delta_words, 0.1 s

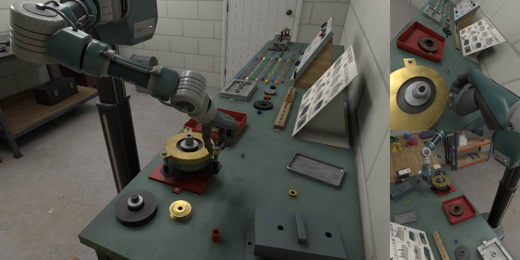R 49 412 608, -1 100 0, 75 1 66, 21, tips 15 29 124, 24 64 125, 6 65 125, -10 40 66, -21 39 60. Base. Camera 534, -1 51 86, 100 2 0

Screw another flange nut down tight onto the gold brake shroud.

R right 2 tipaway 1 ccw 27 close 1t500500500i500500500m500500500r500501500l500500500 B500500500
